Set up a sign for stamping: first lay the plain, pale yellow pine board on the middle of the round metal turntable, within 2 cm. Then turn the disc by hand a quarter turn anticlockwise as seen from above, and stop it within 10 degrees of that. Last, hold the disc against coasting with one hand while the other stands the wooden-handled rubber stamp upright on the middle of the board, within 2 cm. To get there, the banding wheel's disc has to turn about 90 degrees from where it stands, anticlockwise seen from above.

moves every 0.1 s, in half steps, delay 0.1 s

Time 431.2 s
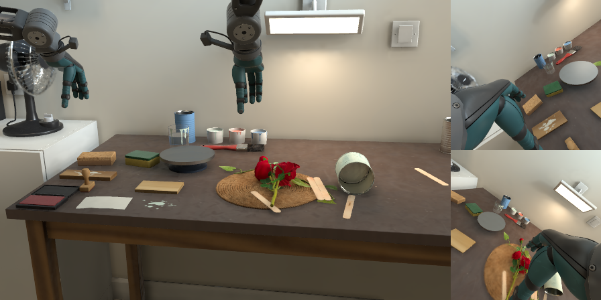C517 R510560543500600500519500598096t515488623i521606624m504606625r487607622e509440464 L397565587499600500482500402096t515512623i521394624m504394625r487393622e303496550

hold
B500497500
B500488500
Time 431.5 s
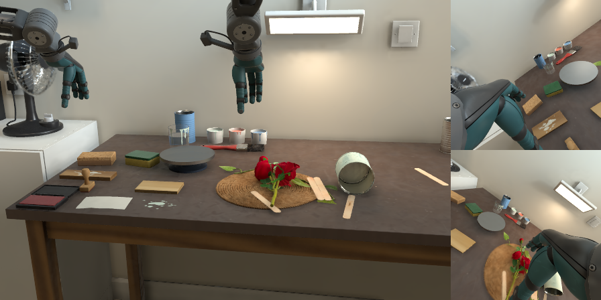C517 R510560543500600500519500598096t515488623i521606624m504606625r487607622e509440464 L397565587499600500482500402096t515512623i521394624m504394625r487393622e303496550

B500475501
B500462501
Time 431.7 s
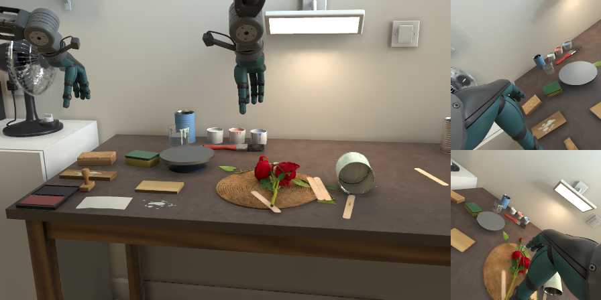C517 R514560542500600500519500598096t515488623i521606624m504606625r487607622e514440464 L401565586499600500482500402096t515512623i521394624m504394625r487393622e308496549

B500451501
B499443501
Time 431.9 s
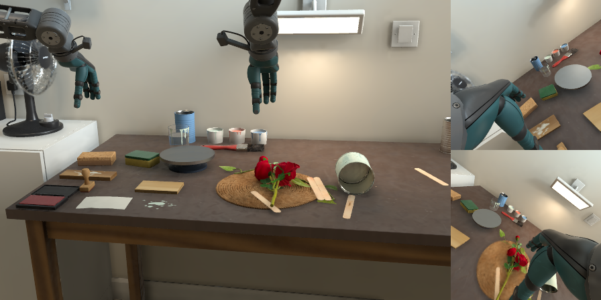C517 R522560541500600500518500598096t515488623i521606624m504606625r487607622e518440463 L408565585499600500482500402096t515512623i521394624m504394625r487393622e312496548

B499438501
B500435501
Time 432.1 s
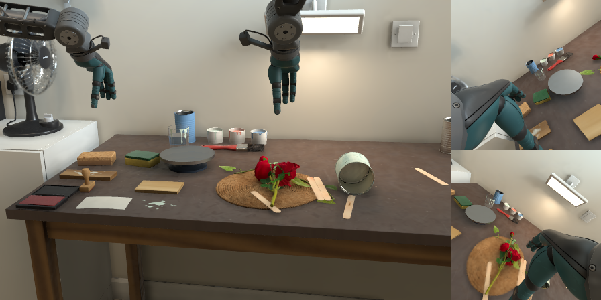C517 R534560539500600500518500598096t515488623i521606624m504606625r487607622e530440461 L420565582500600500482500402096t515512623i521394624m504394625r487393622e324496545

B500435502
B499437502
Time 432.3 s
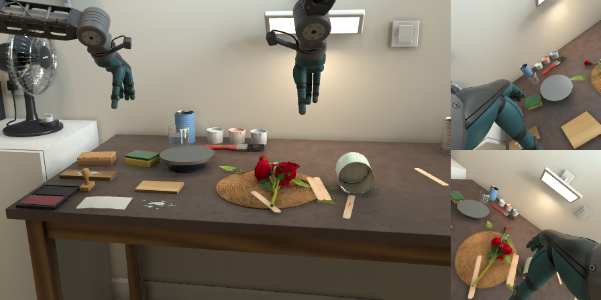C517 R551560536500600500518500598096t515488623i521606624m504606625r487607622e551440458 L437565580500600500482500402096t515512623i521394624m504394625r487393622e344496541

B499441501
B500448501
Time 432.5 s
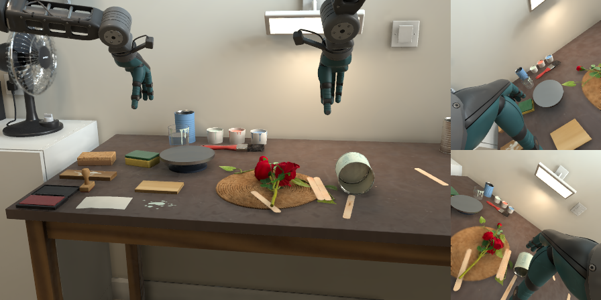C517 R561560534500600500518500598096t515488623i521606624m504606625r487607622e557440456 L447565577500600500483500402096t515512623i521394624m504394625r487393622e351496540

B500458501
B499470501
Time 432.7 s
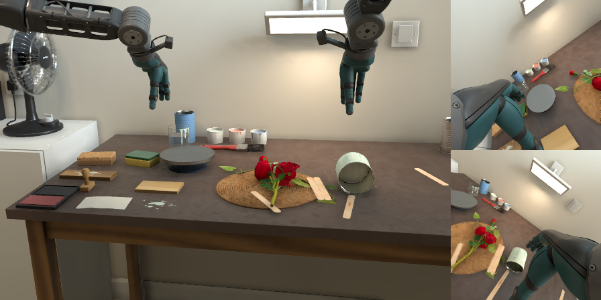C517 R573560532500600500518500598096t515488623i521606624m504606625r487607622e573440454 L460565575500600500483500402096t515512623i521394624m504394625r487393622e366496537

B499482500
hold
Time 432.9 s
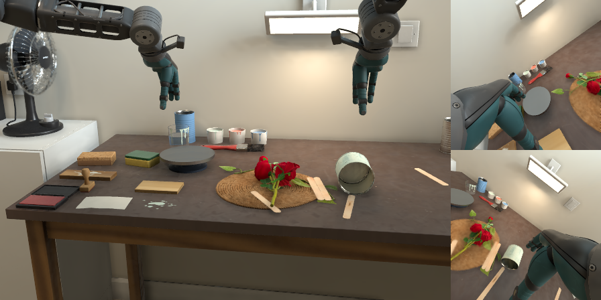C517 R578560531500600500518500598096t515488623i521606624m504606625r487607622e577440453 L464565574499600500483500401096t515512623i521394624m504394625r487393622e370496536

hold
hold
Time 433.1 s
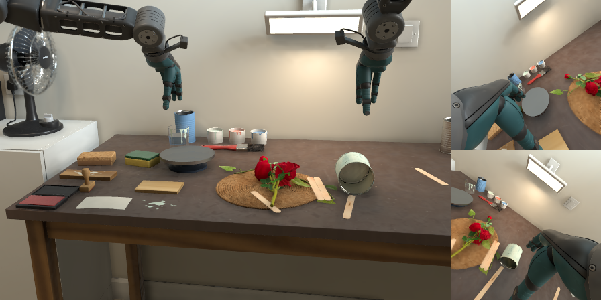C517 R577560531500600500518500598096t515488623i521606624m504606625r487607622e577440453 L463565574499600500483500401096t515512623i521394624m504394625r487393622e371496536

hold
hold
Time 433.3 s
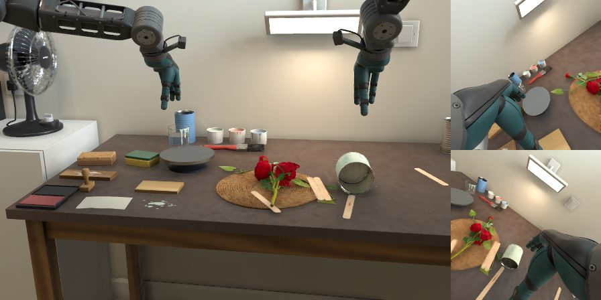C517 R577560531500600500518500598096t515488623i521606624m504606625r487607622e577440453 L463565574499600500483500401096t515512623i521394624m504394625r487393622e370496536

hold
hold
hold
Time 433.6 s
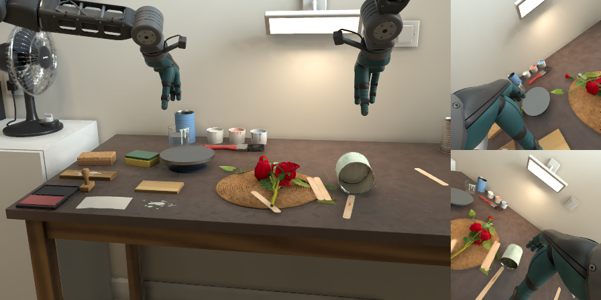C517 R577560531500600500518500598096t515488623i521606624m504606625r487607622e577440453 L463565574499600500483500401096t515512623i521394624m504394625r487393622e370496536

Li501500500r500513502
Li502500500m501500500r501546492
Lm502500500r502561468
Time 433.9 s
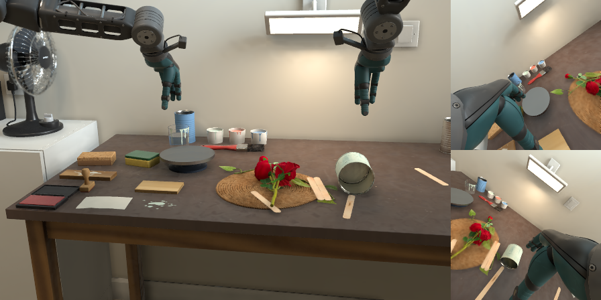C517 R577560531500600500518500598096t515488623i521606624m504606625r487607622e577440453 L463565574499600500483500402096t515512623i521394624m504394625r487396622e370496536

Li502500500r502550450
Lr502523457
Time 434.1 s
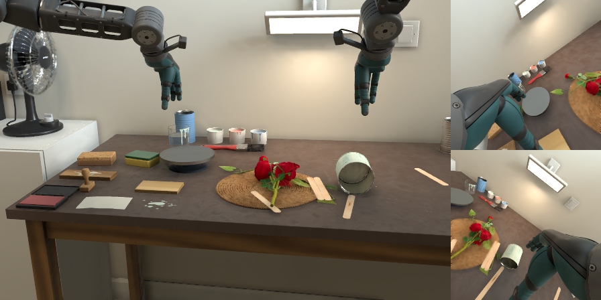C517 R577560531500600500518500598096t515488623i521606624m504606625r487607622e577440453 L463565574499600500483500401096t515512623i523395624m505394625r488449603e370496536

hold
Lr500501493
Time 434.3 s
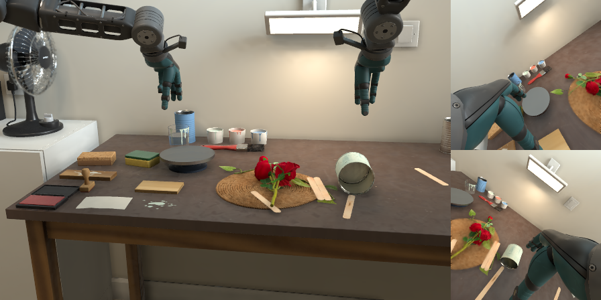C517 R577560531500600500518500598096t515488623i521606624m504606625r487607622e577440453 L463565574499600500483500401096t515512623i524395624m506394625r490460577e370496536

Lr500500495
Rt509505502i500504498m500501500 Lr500499496
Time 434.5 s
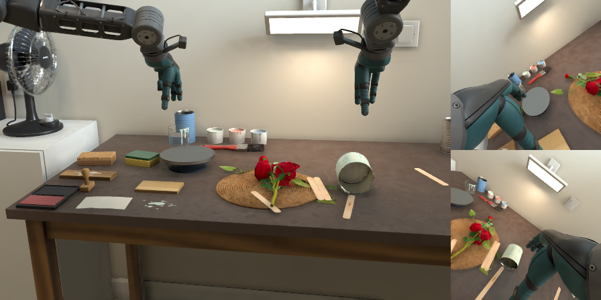C517 R577560531500600500518500598096t515488623i521606624m504606625r487607622e577440453 L463565574499600500483500402096t515512623i524395624m506394625r490461570e370496536

Rt540530500i501512494m500511498r500505499
Rt559560485i504528483m500526493r498515494
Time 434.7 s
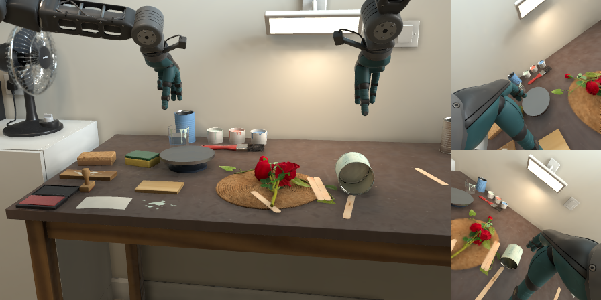C517 R577560531500600500518500598096t517489623i521606624m504606625r487607622e577440453 L463565574499600500483500402096t515512623i524395624m506394625r490461567e370496536

Rt548584465i505536474m500535486r497524488
Rt507588452i505529476m500530483r496526484
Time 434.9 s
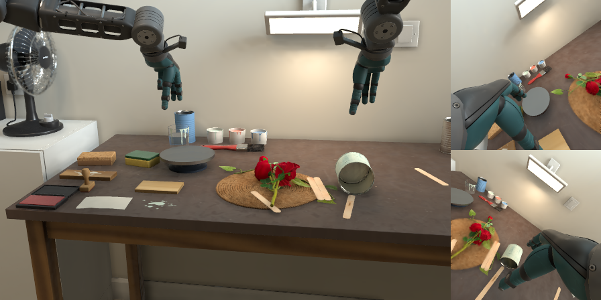C517 R577560531500600500518500598088t553513623i522615620m504618624r487612620e577440453 L463565574499600500483500402096t515512623i524395624m506394625r490460567e370496536

Rt483561464i503514486m501518487
Rt483528483m501511490
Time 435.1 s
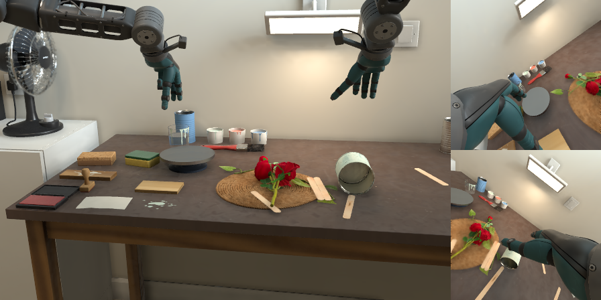C517 R577560531500600500518500598042t576585584i526641600m504645610r484634608e577440453 L463565574499600500483500402096t515512623i524395624m506394625r490460567e370496536

Rt489507498i498496504m500503498
Rt496492507i492473520m499477515r500486509
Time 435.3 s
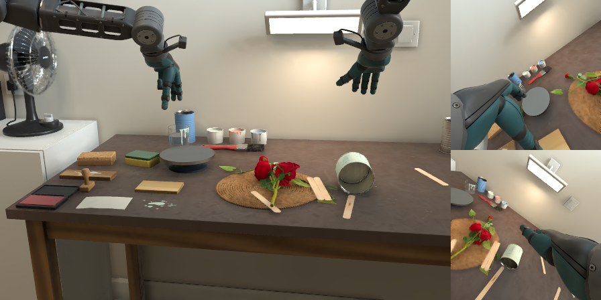C517 R577560531500600500518500598030t562600576i527640601m505651605r483638604e577440453 L463565574499600500483500402096t515512623i524395624m506394625r490460567e370496536

Rt490478512i490441527m499422516r502443516
Rt481464510i494421518m501399480r506409488
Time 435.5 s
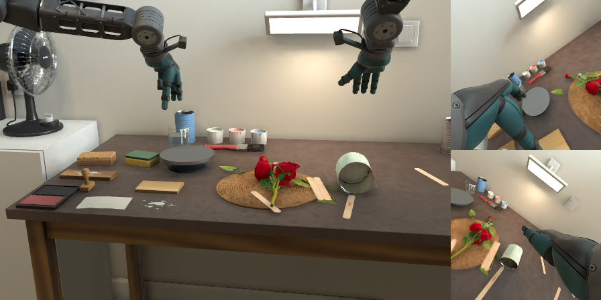C517 R577560531500600500518500598024t559599579i524632609m504646609r483636606e577440453 L463565574499600500483500402096t515512623i524395624m506394625r490460567e370496536

Rt469456499i498437504m503424455r506421456
Rt473464495m502468458r506459451
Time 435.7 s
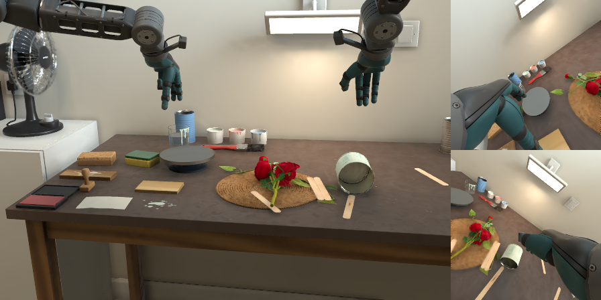C517 R577560531500600500518500598000t550581588i517584629m504576620r485581619e577440453 L463565574499600500483500402096t515512623i524395624m506394625r490460567e370496536

Rt483478494i500490498m501494483
Rt493492497i500497499m500498493
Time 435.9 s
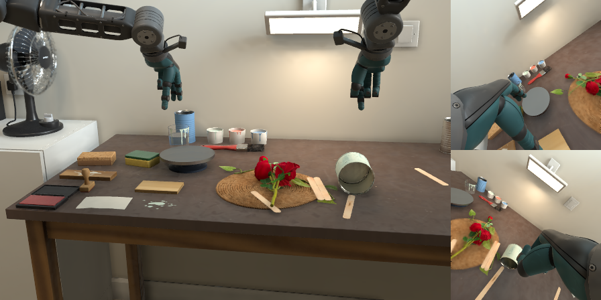C517 R577560531500600500518500598000t528550585i517551625m506545580r490540574e577440453 L463565574499600500483500402096t515512623i524395624m506394625r490460567e370496536

Rt497498498r500500494 Lt500498501i500503501m500502500
R491494508503496500500t498499499i500498499 L497498500t500495501i500508501m500505500
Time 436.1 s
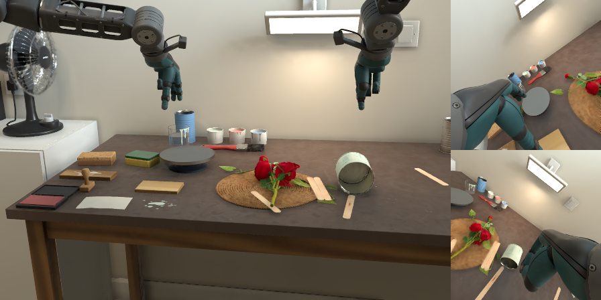C517 R577560531500600500518500598000t524545583i517550625m506543577r490540570e577440453 L463565574499600500483500402096t515512623i524395624m506394625r490460567e370496536

R476488522506488500500 L497494500t500496501i500507501
R459478538508480499500t499499498 L493490502t500494501m500505500
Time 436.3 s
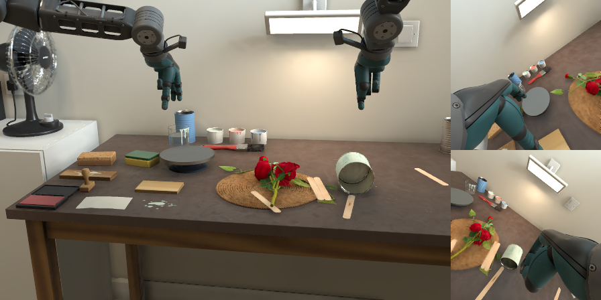C517 R577560532500600501517499599000t523544583i517548625m506543575r490540567e577440453 L463565574499600500483500402096t515510624i524398625m506396625r490460567e370496536

R444470552511472499500t499500498 L490486499m500501500
R438466560513468501500 L487484499t500488502i500504501m500505501r500500498
